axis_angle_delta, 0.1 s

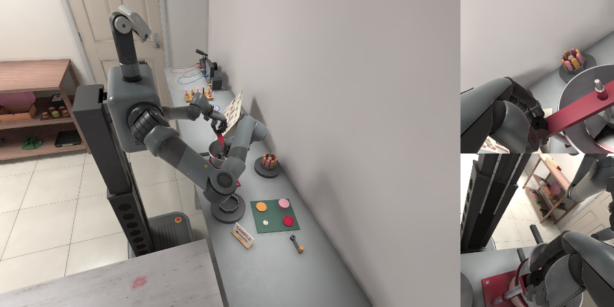R 424 -118 241, 1 0 -100, -64 77 -1, 19, tips 16 29 123, 25 64 125, 6 65 124, -14 60 121. L 427 94 242, 1 0 -100, -99 -10 -1, 18, tips 17 -32 122, 25 -66 124, 6 -67 124, -14 -64 121. Base. Camera 85 -861 1023, 30 67 -68, 94 -34 8

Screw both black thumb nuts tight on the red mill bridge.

right position: 0.1 -0.1 0.0; rotation: 0.02 -0.01 -1.00 26.0; gripper: 0.4; thumb: 0.2 1.3 -0.3; index: -0.1 -0.9 -0.2; middle: 0.0 -0.5 -0.2; ring: 0.0 0.0 0.0
left position: 0.2 -0.1 0.0; rotation: 0.00 0.00 -1.00 26.5; gripper: 0.3; thumb: 0.3 -2.0 -0.7; index: -0.1 1.1 -0.3; middle: 0.0 0.4 -0.2; ring: 0.0 0.0 0.0
